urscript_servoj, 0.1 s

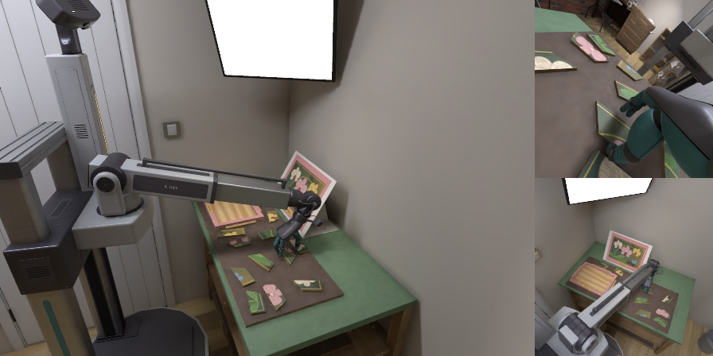R joints 4 77 264 -11 -112 161, 670 -86 41, 0 0 -100, -97 -24 0, 60, tips 15 10 122, 24 85 123, 6 85 123, -9 31 78, -18 32 70. Torso joints 706. Base. Camera 378 -1110 868, 18 89 -42, 98 -20 0
servoj([0.0613, 1.3471, 0.264, -0.1983, -1.9613, 2.8171])
rq_move(91)
set_thumb([0.015, 0.010, 0.122])
set_index([0.024, 0.085, 0.123])
set_middle([0.006, 0.085, 0.123])
set_ring([-0.009, 0.031, 0.078])
set_little([-0.018, 0.032, 0.070])
set_torso([0.706])
set_base([0.000, 0.000, 0.0000])

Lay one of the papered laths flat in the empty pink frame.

servoj([0.0617, 1.3296, 0.265, -0.1971, -1.9439, 2.8203])
rq_move(90)
set_index([0.024, 0.085, 0.124])
set_little([-0.017, 0.033, 0.071])
set_base([0.000, 0.000, 0.0001])
